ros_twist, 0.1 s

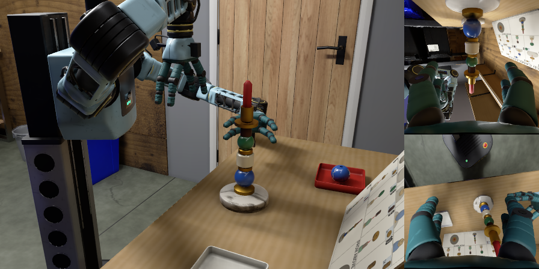R 283 -162 286, 1 1 -100, 57 82 1, 112, tips 18 -66 131, 19 66 131, -19 66 131, -19 -66 131. L 463 -64 150, -22 -98 0, 98 -22 0, 112, tips 18 66 131, 19 -66 131, -19 -66 131, -19 66 131. Base. Camera 339 -1013 495, -1 94 -35, 100 1 -1

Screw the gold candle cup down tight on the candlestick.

right_twist: {linear: {x: 0.000, y: -0.002, z: -0.004}, angular: {x: 0.00, y: 0.00, z: 0.00}}
right_gripper: {position: 0.112}
right_thumb: {thumb_x: 0.000, thumb_y: 0.000, thumb_z: 0.000}
right_index: {index_x: 0.000, index_y: 0.000, index_z: 0.000}
right_middle: {middle_x: 0.000, middle_y: 0.000, middle_z: 0.000}
right_ring: {ring_x: 0.000, ring_y: 0.000, ring_z: 0.000}
left_twist: {linear: {x: 0.000, y: 0.000, z: 0.000}, angular: {x: 0.00, y: 0.00, z: 0.00}}
left_gripper: {position: 0.112}
left_thumb: {thumb_x: 0.000, thumb_y: 0.000, thumb_z: 0.000}
left_index: {index_x: 0.000, index_y: 0.000, index_z: 0.000}
left_middle: {middle_x: 0.000, middle_y: 0.000, middle_z: 0.000}
left_ring: {ring_x: 0.000, ring_y: 0.000, ring_z: 0.000}
cmd_vel: {linear: {x: 0.000, y: 0.000}, angular: {z: 0.00}}
